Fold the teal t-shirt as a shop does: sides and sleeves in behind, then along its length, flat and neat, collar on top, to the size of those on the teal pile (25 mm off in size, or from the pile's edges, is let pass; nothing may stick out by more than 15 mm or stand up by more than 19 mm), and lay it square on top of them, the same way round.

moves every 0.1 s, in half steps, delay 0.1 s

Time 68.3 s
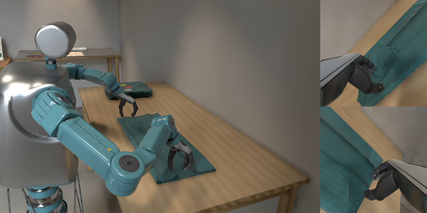C521 R521651471487599495592514537044t515517625i521576625m504576625e479607396 L459641584496600498405495468044t515483624i521424626m504424626e377591619

R470504488 L496474528502506496500
R488508496 L494476530502506498500
R498514500 L494478532500506498500
R500518500 L494480532500506498500
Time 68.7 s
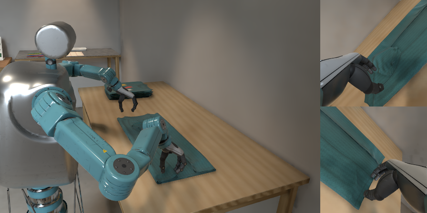C521 R515652469487599495592514537044t515517625i521576625m504576625e477606392 L458636590498600499404498472044t515483624i521424626m504424626e371587620

R500518500 L494480532500506498500
R500518500 L494480530500506498500
R498516500 L494482530500508498500
R498512498 L494484528502508498500
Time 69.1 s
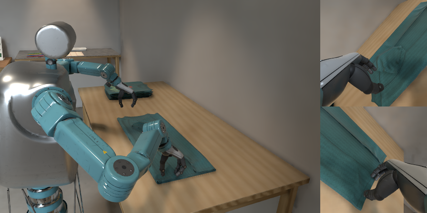C521 R515655469487599495592514537044t515517625i521576625m504576625e476608392 L457632595499600499403499476044t515483624i521424626m504424626e365584620

L494484528500508498500
R500500500 L494484528500508500500
R500486500 L492484530500508500500
R500472500 L492486528500510500500
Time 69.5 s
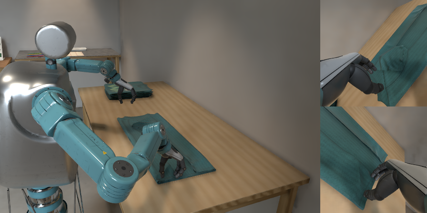C521 R514657468487599495592514537044t515517625i521576625m504576625e476608392 L455629601500600500402500482044t515483624i521424626m504424626e361581619

R500458500500502498500 L494486528500508500500
R500450504500504498500 L494488526500508500500
R500446516502506496500 L494490526500506500500
R496446530502508494500 L494492524500506500500
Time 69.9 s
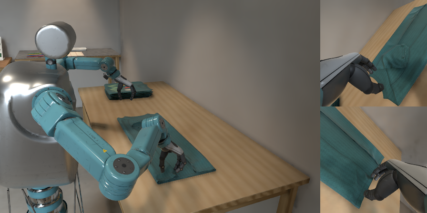C521 R514650469488599495592513536044t515517625i521576625m504576625e477606392 L454626608500600500401500489044t515483624i521424626m504424626e358580618

R493450550502512490500 L494492520500506500500
R493456568502512490500 L496494518500506500500
R493464584502512492500 L496496516
R491472592502510492500e537502596 L496496516500504500500
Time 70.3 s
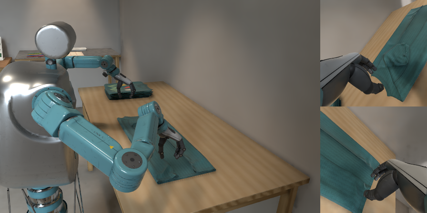C521 R513639478494600498595507529044t515517625i521576625m504576625e483606401 L452624612500600500400500493044t515483624i521424626m504424626e356579618

R491480592502508492500e535484590 L496496512
R493488580502508494500e531470576 L498498508500502500500
R495494560502506496500e523468556 L498500506
R496498542502504496500e516474536 L498500504
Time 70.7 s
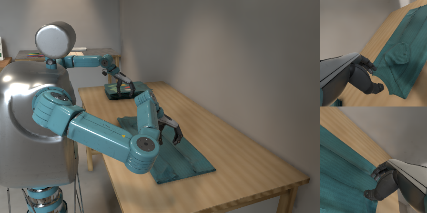C521 R512635497498600499597502523044t515517625i521576625m504576625e490604420 L452623615500600500400500495044t515483624i521424626m504424626e356578618

R498498522e508484518 L498498502
hold
R500500500
hold
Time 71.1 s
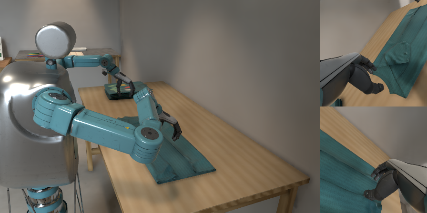C521 R512634503500600500598500521044t515517625i521576625m504576625e492600425 L451623616500600500400500495044t515483624i521424626m504424626e355578618

hold
B500502499
B499507495
B498515490
B497523485
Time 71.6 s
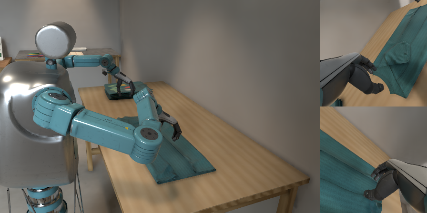C521 R511634502500600500598500521044t515517625i521576625m504576625e491600425 L452623616500600500400500496044t515483624i521424626m504424626e355578619

B496531481
B495538476
B495544471
B495550467
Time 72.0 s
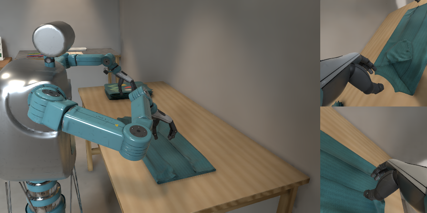C521 R506634506500600500599500515044t515517625i521576625m504576625e482600430 L453623623500600500400500502044t515483624i521424626m504424626e357578631

B494555464
B493560461
B493564459
B493567457
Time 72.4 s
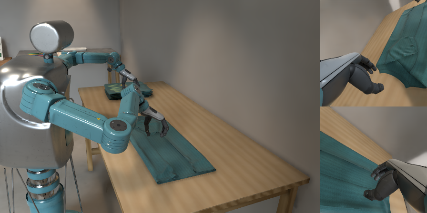C521 R497634513500600500600500504044t515517625i521576625m504576625e465600440 L457623635500600500401500513044t515483624i521424626m504424626e363578654

B493568455
B493569454
B493570455
B493570455
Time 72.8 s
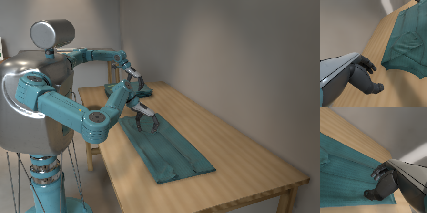C521 R487634524500600500600500491044t515517625i521576625m504576625e445600456 L464623650500600500403500526044t515483624i521424626m504424626e373578681

B493568456
B494565457
B494562460
B494558462
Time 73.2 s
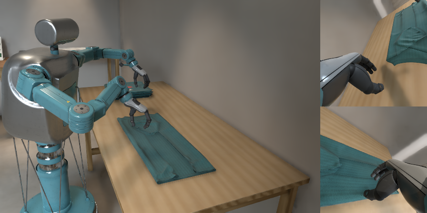C521 R478634536500600500597500477044t515517625i521576625m504576625e427600474 L472623664500600500408500539044t515483624i521424626m504424626e387578707

B494553465
B494547469
B495541474
B496534478
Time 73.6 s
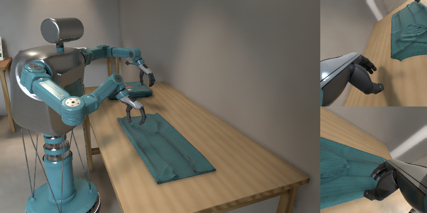C521 R472634546500600500594500467044t515517625i521576625m504576625e415600490 L481623674500600500413500548044t515483624i521424626m504424626e400578726

B497527482
B497519487
B498512492
hold
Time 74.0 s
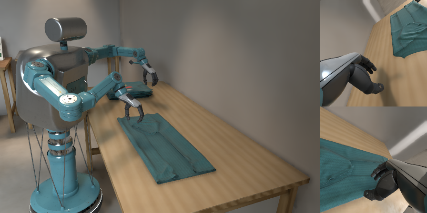C521 R470634552500600500592500462044t515517625i521576625m504576625e410600499 L485623679500600499415500553044t515483624i521424626m504424626e408578736

hold
hold
hold
hold
